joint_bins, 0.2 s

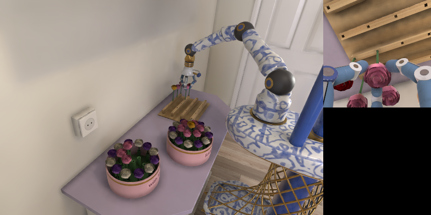R joints 47 59 40 77 -40 58 -42, 576 -225 137, 1 0 -100, 74 67 1, 31, tips 0 -24 146, 21 11 146, -20 11 146. Torso joints 583. Base. Camera 90 952 725, 43 -74 -52, -86 -51 3

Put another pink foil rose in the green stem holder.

129 116 132 131 134 137 128 29 128 128 128 128 128 129 128 128 128 128 128 128 128
